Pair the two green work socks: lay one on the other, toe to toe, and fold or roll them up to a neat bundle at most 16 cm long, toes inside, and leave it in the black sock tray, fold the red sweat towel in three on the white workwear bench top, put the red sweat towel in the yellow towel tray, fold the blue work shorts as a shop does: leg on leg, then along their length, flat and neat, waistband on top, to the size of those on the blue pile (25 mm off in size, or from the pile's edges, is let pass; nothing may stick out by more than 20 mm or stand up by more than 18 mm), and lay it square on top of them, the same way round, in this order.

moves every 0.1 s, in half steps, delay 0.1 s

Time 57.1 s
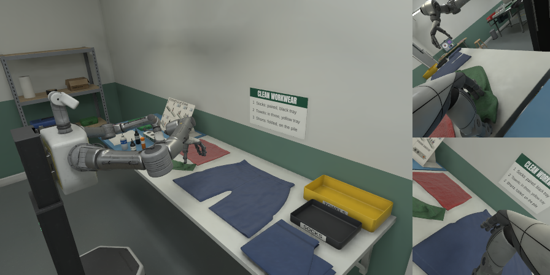C522 R471661584500600501573499569104t509490633i525611635m506613635r488613632e445610479 L402705699503600495461506592059t512487634i525412636m507410635r488414631e311660702

Lt501485498r500502500
L498504496496500500500t501484498i500509499m500507499r500505500
L498502496t500489498i500509499m500507499r500506500
L498504496t500491499i500509500m500507500r500506500
L498504496498502498500t499493499i500508499m500506500r500506500
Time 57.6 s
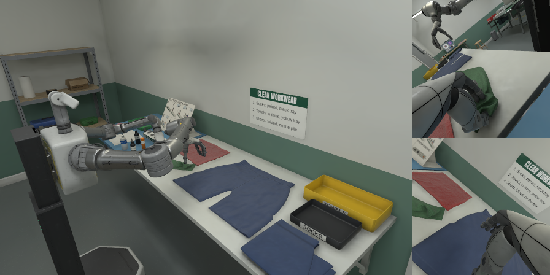C522 R471661584500600501573500569104t509490633i525611635m506613635r488613632e445610479 L402705698503600493461508592027t516465631i524424634m507420634r488421631e311661702

Lt499498500i500505500r500505500
L496506498498500500500t499497500i500505499m500505500r500505500
L496504498498500500500t499501500i500503500r500504500
L496504498498500500500t499496499i500505499m500504500r500504500
L498506498498500498500t499499500i500503500r500503500
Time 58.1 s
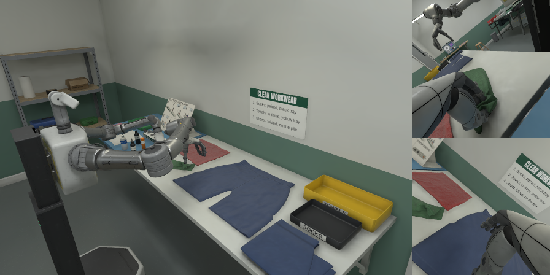C522 R471661584500600501573499569104t509490633i525611635m506613635r488613632e445610479 L403705697504599490462510592019t517463631i524429634m507426634r488428631e311662702

L498506498496500498500t500494499i500505499m500503500
Lt500493499i499505500m500503500r500502500
L498506498496500500500t500493498i499505499m500503500r500502500
L498506498496500500500t499494498i499505499m500503500r500503500
L498506498496500498500t499495499i500505499m500504500r500503500
